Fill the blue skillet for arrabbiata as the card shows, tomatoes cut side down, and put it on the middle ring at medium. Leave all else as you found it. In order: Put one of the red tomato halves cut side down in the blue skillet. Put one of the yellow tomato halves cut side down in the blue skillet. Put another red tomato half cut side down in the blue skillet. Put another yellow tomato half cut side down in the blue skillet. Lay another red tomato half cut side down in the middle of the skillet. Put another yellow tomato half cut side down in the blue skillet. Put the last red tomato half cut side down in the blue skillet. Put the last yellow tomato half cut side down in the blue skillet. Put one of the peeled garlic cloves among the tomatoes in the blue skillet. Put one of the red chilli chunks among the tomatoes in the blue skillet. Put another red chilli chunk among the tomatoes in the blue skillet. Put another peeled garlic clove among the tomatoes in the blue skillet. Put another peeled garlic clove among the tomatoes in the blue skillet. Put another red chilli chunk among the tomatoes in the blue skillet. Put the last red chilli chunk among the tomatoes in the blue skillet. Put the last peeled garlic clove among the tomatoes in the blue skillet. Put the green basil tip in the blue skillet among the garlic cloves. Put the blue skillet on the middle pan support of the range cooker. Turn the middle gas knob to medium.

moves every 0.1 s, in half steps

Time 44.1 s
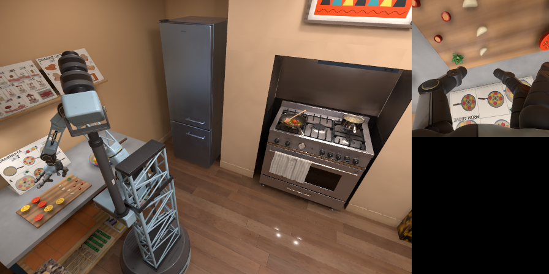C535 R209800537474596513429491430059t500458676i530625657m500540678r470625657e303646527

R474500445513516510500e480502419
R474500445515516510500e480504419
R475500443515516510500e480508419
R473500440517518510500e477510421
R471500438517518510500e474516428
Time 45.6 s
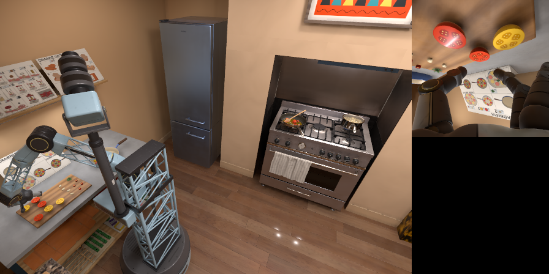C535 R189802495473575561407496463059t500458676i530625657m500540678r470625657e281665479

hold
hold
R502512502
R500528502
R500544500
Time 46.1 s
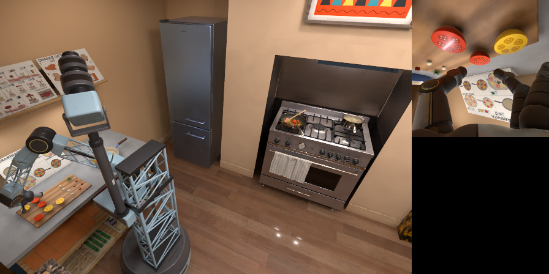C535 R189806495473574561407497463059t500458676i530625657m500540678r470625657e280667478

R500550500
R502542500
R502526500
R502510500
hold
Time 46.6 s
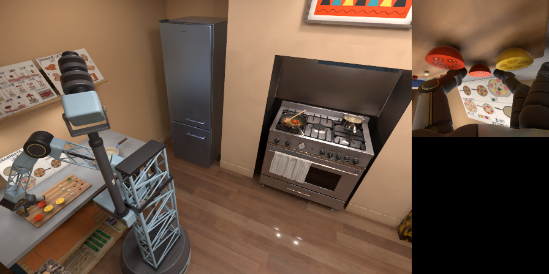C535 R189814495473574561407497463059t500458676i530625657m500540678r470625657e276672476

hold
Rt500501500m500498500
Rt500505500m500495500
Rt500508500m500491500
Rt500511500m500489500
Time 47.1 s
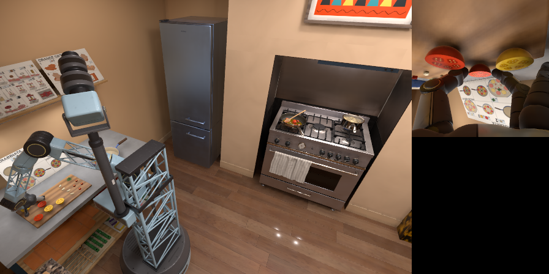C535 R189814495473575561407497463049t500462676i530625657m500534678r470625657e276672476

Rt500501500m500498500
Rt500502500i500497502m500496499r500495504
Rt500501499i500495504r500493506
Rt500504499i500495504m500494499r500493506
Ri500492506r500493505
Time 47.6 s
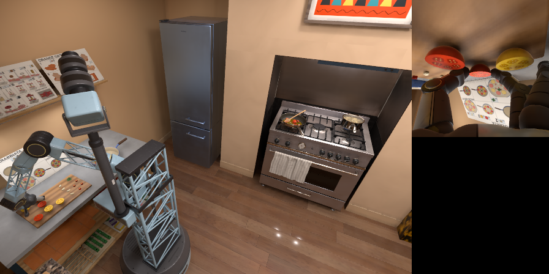C535 R189814495473575561407497463046t500464676i530620660m500533678r470619662e276672476

Ri500492506r500493505
Ri500493505r500494504
R500498500498502500500i500495503r500496503
R502490502490502497500
R507482509481500494500
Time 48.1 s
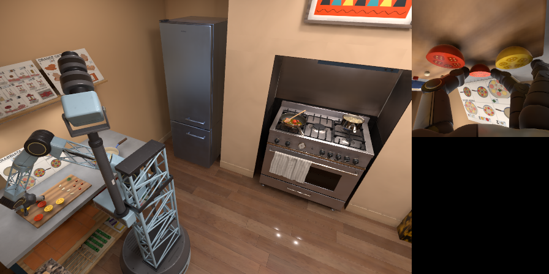C535 R189814495474576559407497464045t500464676i530611667m500532678r470611667e276671478

R514478518465500488500e524454569
R517478522452500482500e530448584
R516480520448500482500e527456594
R514484520450500484500e518470601
R514490520452500484500e511484606
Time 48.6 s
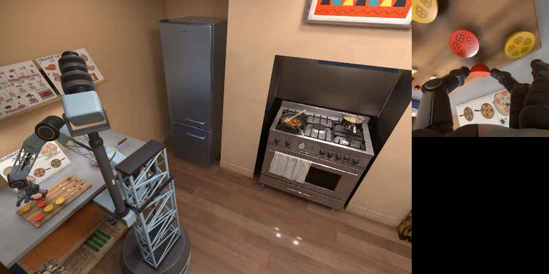C535 R194809499486596523407495465045t500464676i530610667m500532678r470611668e282660498

R513492522452500484500e507494610
R515494522452500484500e505504609
R515496522450500484500e501514609
R515498522446500483500e497524606
R517500524444500483500e493534604
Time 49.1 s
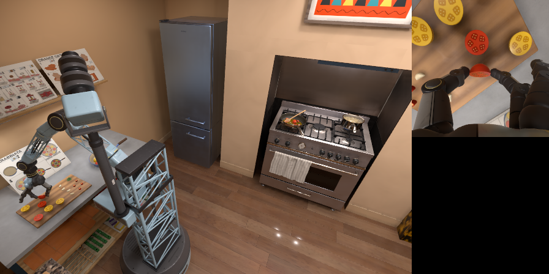C535 R198808503500598480406493467045t500464676i530610667m500532678r470611668e283661524

R517500524440500481500e486546597
R519502522438500480500e482560601
R517504522440498483500
R519508524442498483500
R517510524444498483500
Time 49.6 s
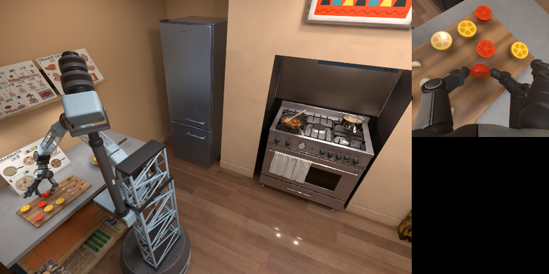C535 R203808508513578439405492469044t500464676i530610667m500532678r470611668e280677550

R511512526453500486500
R501514528471500492500
R494512530486500496500
R492510531
R492510533
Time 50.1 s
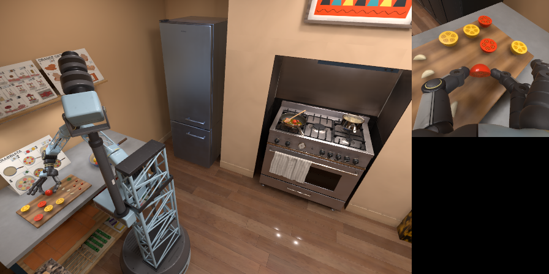C535 R203811515518561423405491470044t500464676i530610667m500532678r470611668e278692564

R490510533
R490510529506500501500
R491508525518502504500
R493502521533504510500
R496496516547504514500
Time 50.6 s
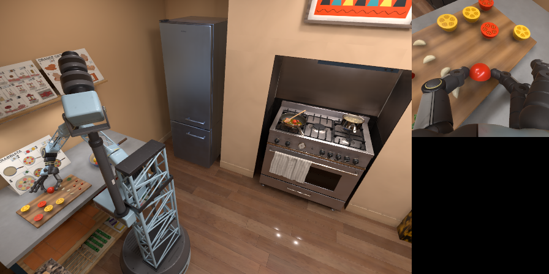C535 R200813523514573434405491471044t500464676i530610667m500532678r470611668e278689562

R500484516549502514500
R507470523539500511500
R519458547523496507500
R533454575509490505500
R541458596502488504500
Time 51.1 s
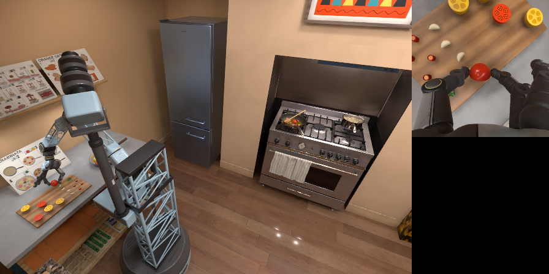C535 R205805536509588453407491465044t500464676i530610667m500532678r470611668e286671552

R546468604500488502500
R547476608500486502500e530492538
R547482608498486502500e528498538
R547484608498486502500
R547488610498486502500
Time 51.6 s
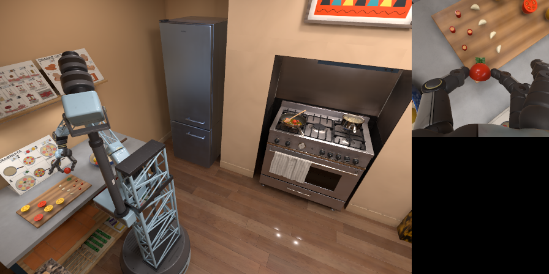C535 R217799564512588453412488454044t500464676i530610667m500532678r470611668e295669563

R547490610500486502500
R547494610500486502500
R547494608500486502500
R547496610498486500500
R547498610498486500500
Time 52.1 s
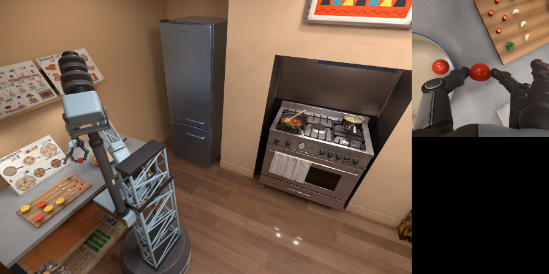C535 R230797593516587454419485444044t500464676i530610667m500532678r470611668e302672575

R547500610498486502500
R549502609500486502500
R549504609500486502500
R546506604500486502500
R541508596498488502500
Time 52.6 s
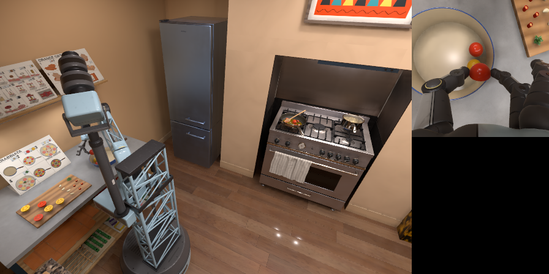C535 R242798622519587455427482434044t500464676i530610667m500532678r470611668e307681588

R533510577500490500500
R522512553500494500500
R511510526500496500500
R505504511
hold
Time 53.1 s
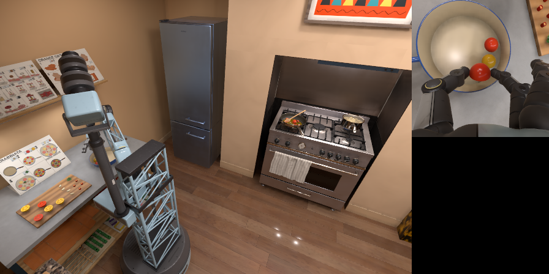C535 R246800632521587455430481431044t500464676i530610667m500532678r470611668e308688593

hold
hold
hold
R500516498498500496500
R502532498495498493500
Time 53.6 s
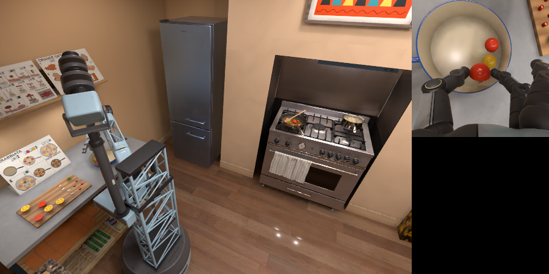C535 R247802631523586455429482431044t500464676i530610667m500532678r470611668e308689594

R500552498493498493500
R500558500495498495500
R500554498
R498542500
R496524502500500500500
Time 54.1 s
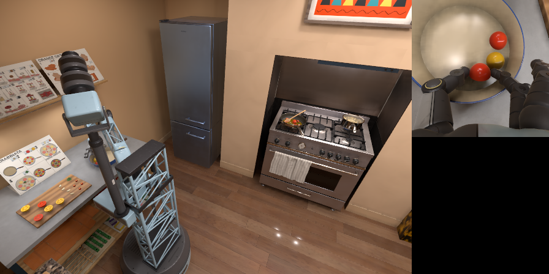C535 R247815631526584452430482431044t500464676i530610667m500532678r470611668e304700597

R496512503t500502500m500497499
Rt500501500m500499500
Rt500499500m500501500
hold
Rt500498500m500501500
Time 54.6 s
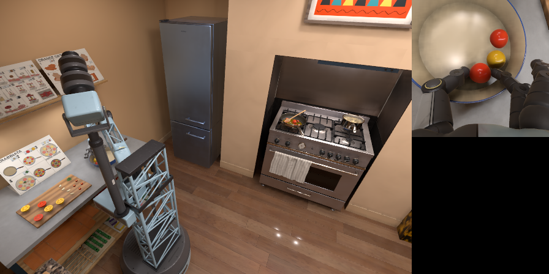C535 R246816632526584452430482431046t500464676i530610667m500533678r470611668e303701597

Rt500498500m500501500
Rt500496500m500503500
Rt500496500m500502500
Rt500496500
Rt500496500
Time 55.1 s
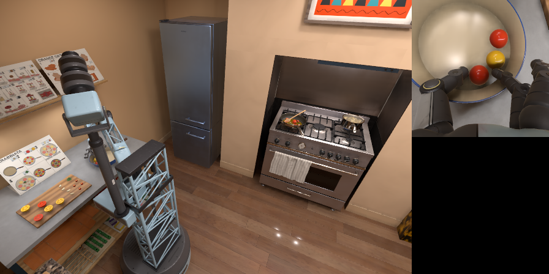C535 R246816632526584452430482431051t500461675i530610667m500536678r470611668e303701597

hold
hold
hold
hold
R498484496
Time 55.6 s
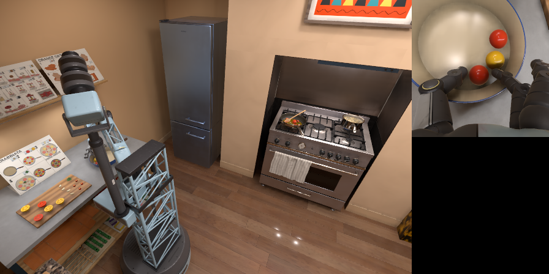C535 R246816632526584452430482431053t500459675i530610667m500536678r470611668e303701597

R495468489502502502500t500497501i500501499m500503500r500501499
R484452462507506507500i500507495m500505500r500507495
R474450430513512510500t500499500i500509494r500510492
R463456403519516512500i500511492r500510492
R459470390520518515500i500507495r500508494e512390421
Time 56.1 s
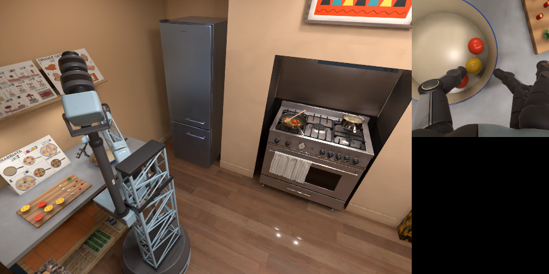C535 R240805616515590459425484436059t500457676i530620660m500540678r470620660e307683588

R457480386522516515500i500505496e508398414
R456484384522518515500r500502498
R454484384522518515500i500502498
R456488384524518515500r500501499
R454490382525516513500i500501499r500503497
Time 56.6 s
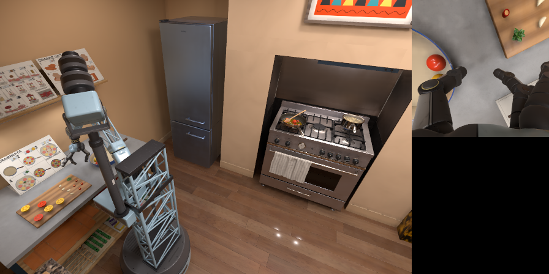C535 R227802586498598478417487446060t500457676i530624657m500540678r470621660e307660565

R456490382525516513500r500503497
R457492388525516513500r500504496e494456415
R459492392523516511500r500503497e498468433
R460494398521514509500r500503497e493478443
R459496402521514509500e485486440
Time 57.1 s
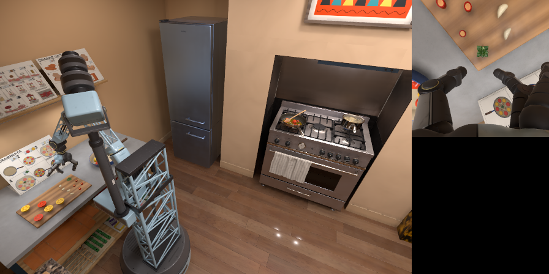C535 R216800558488599500411489456060t500457676i530625657m500540678r470619662e305650544

R461496405521512509500r500503497e480490433
R463498405521512509500r500503497e474494428
R463500405521514507500r500503497e470500428
R461500403523514507500r500503497e466506431
R459498402523514507500r500504497e463514437
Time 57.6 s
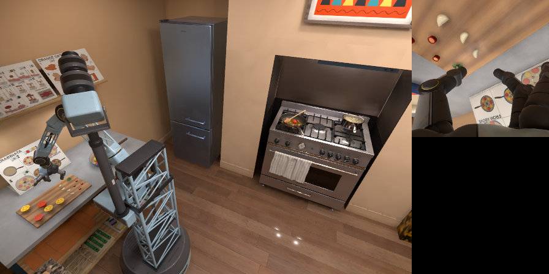C535 R206800533483596521407491465060t500457676i530625657m500540678r470616664e298649527

R459500404523514507500e460520447
R461502407522512505500e455528454
R463500409522512505500r500505496e454532444
R463500407522512505500r500505496e453534424
R461502403524512505500r500504496e451540409
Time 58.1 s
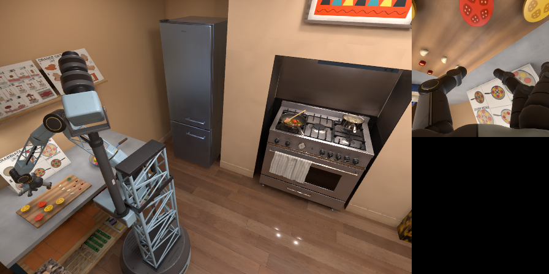C535 R196800509483590541404493475060t500457676i530625657m500540678r470623659e287656512

R458504398526512505500e447550403
R455506392526514503500r500503497
R453506390526514503500r500503497
R458510396526512501500
R468510418522510501500
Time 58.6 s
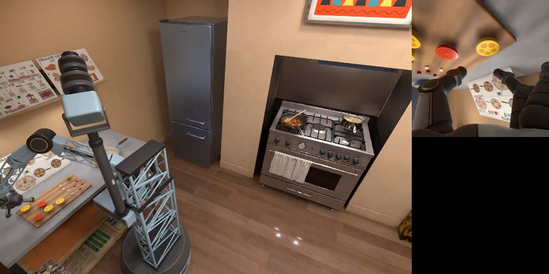C535 R185801482488578562401496485060t500457676i530625657m500540678r470621660e273673486

R478510447514506502500
R487506472508504503500r500503497
hold
hold
Rr500503497
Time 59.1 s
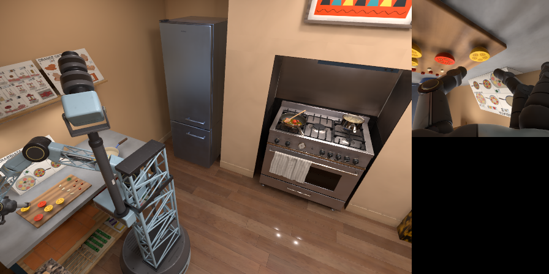C535 R182803477489574566401496488060t500457676i530625657m500540678r470619662e269680477

hold
R500500500r500503497
R500500500r500506495
hold
Rr500505496
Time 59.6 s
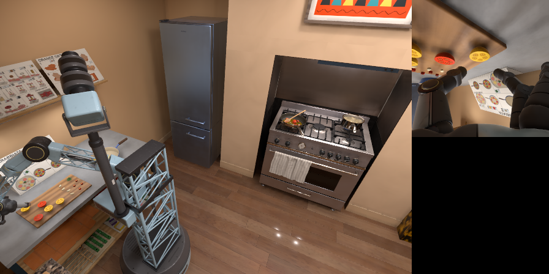C535 R182803477489574566401496488060t500457676i530625657m500540678r470623659e269680477

R500506500r500503497
R500518500
R500534500500500498500
R502548500
R502548500
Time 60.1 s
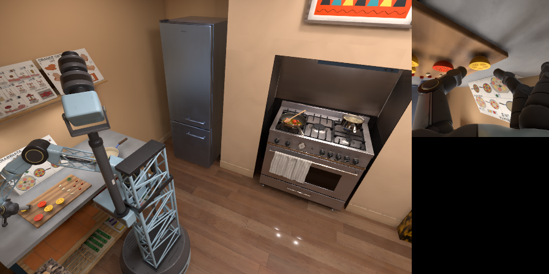C535 R182810477490574566401497488060t500457676i530625657m500540678r470624657e267684476

R500534500
R500518502e493510505
hold
hold
hold
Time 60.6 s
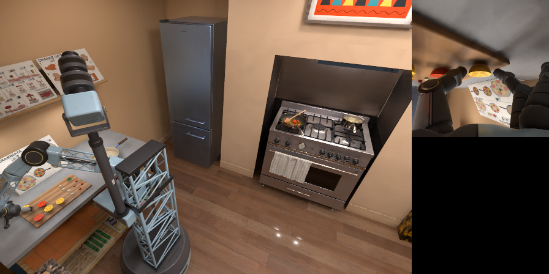C535 R182814477489574566401497488060t500457676i530625657m500540678r470625657e265687476

Rt500503500m500497500
R500500500t500506500m500493500
Rt500510500m500490500
Rt500512500m500489500
Rt500502500i500499501m500496499r500499501
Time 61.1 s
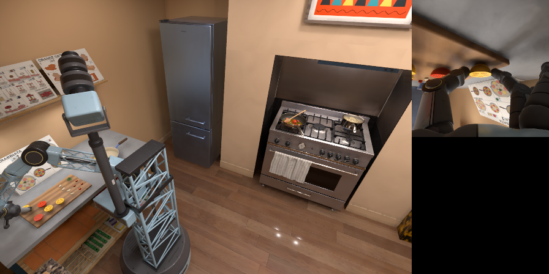C535 R182814477490575566401497488045t500465676i530625657m500534679r470625657e265687476

Rt500501499i500495505m500496498r500494505
Rt500500499i500493506r500493506
Rt500504499i500493506m500494499r500492506
Rr500492506
Ri500495504r500493505
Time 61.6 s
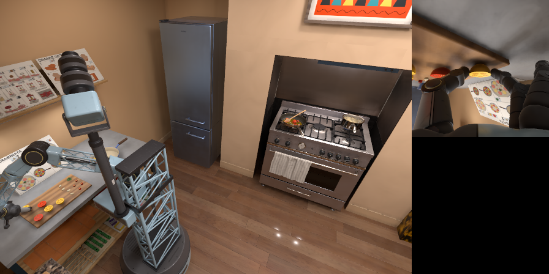C535 R182814477490575566401497488045t500464676i530617663m500532678r470615665e265687476

hold
R502494502496500500500
R505484509488500499500
R510476521476502499500e520448549
R516470536458504497500e536422565
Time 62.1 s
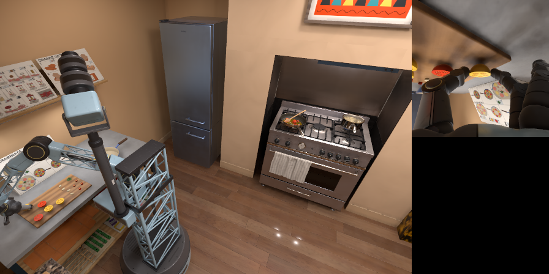C535 R184811479491582557401496489044t500464676i530614666m500532678r470611667e267682481

R523470547444504495500e549412578
R524474553438504497500e551418593
R524482551438504497500e544436602
R520486549442504497500e534454605
R519490545444504497500e527470608
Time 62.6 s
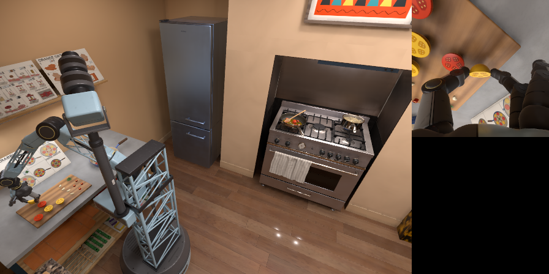C535 R189807489494599514400495493044t500464676i530614666m500532678r470611667e279664503

R519494545446504499500e523484610
R519498543448504500500e521494613
R519498543450504500500e516506615
R517500540450502500500e514516615
R519502541450502500500e512526614
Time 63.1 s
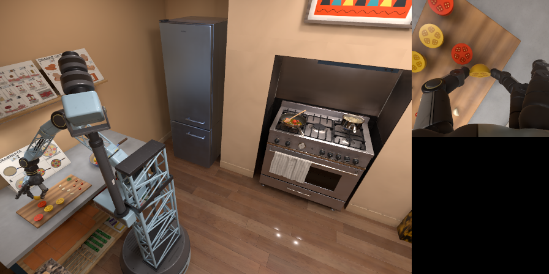C535 R194806500493594467400493499044t500464676i530614666m500532678r470611667e284662530

R521506543445502501500e510538618
R523508547441502501500e508550618
R522514549439502503500e502564617
R521518547441502503500e503578621
R517520544455502503500
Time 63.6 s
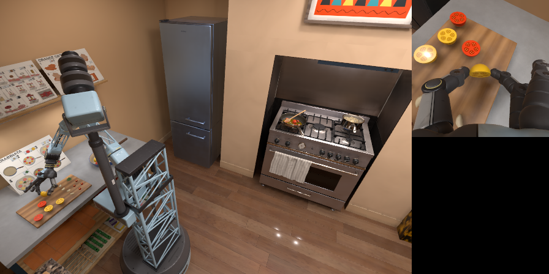C535 R200808511491568427400492504044t500464676i530614666m500532678r470611667e286675559

R509520539471502503500
R504514533486500502500
R504512531
R502510534
R502510532
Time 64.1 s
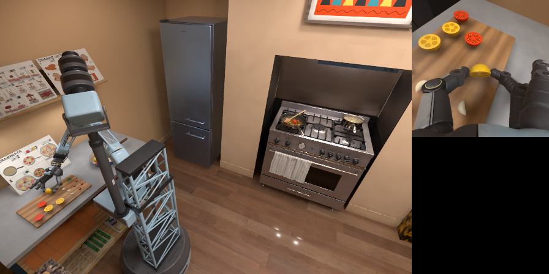C535 R201811519490561421401491505044t500464676i530614666m500532678r470611667e287685571

R502508532506502499500
R502508531516502498500
R501504522533502496500
R500500514549502494500
R504486515551504496500
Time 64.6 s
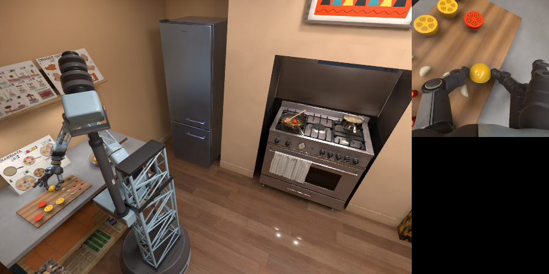C535 R201813526491579439400492505044t500464676i530614666m500532678r470611667e287677562

R510470521543502497500
R523460547526502499500
R534454571512500501500
R547458594
R552466603502498502500e545478530
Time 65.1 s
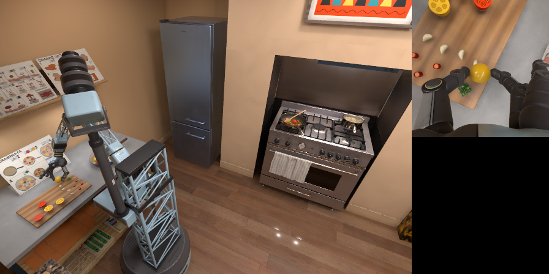C535 R209803544489588453401491505044t500464676i530614666m500532678r470611667e295662554

R552476605e540484533
R554482605500498502500e538492537
R555486609500498502500
R554488607
R554488607500498502500
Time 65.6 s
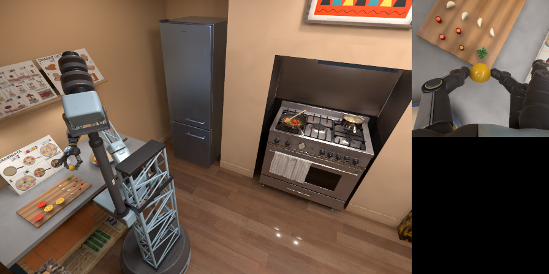C535 R223799571488588453401488504044t500464676i530614666m500532678r470611667e306659563

R554492607
R555494609500500502500
R554496607500500502500
R554496607502498502500
R554498607502498502500
